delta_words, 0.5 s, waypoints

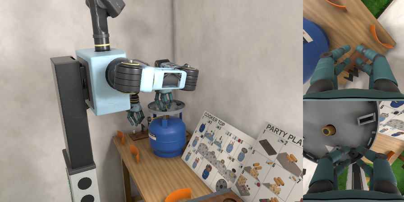R 44 459 1306, 0 100 -1, 59 -1 -81, 13, tips 19 -15 131, 19 14 131, -19 15 131, -19 -15 131. L -130 620 1485, 0 100 0, -86 0 51, 12, tips 18 14 131, 19 -14 131, -19 -14 131, -19 14 131. Base. Camera 1466, -2 31 95, 100 5 0

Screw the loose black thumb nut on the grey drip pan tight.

R right 0 ccw 75 open 1t500500500i500500500m500501500r500499500 L right 0 tipaway 0 close 1i500500500m500501500r500500500 B500500499
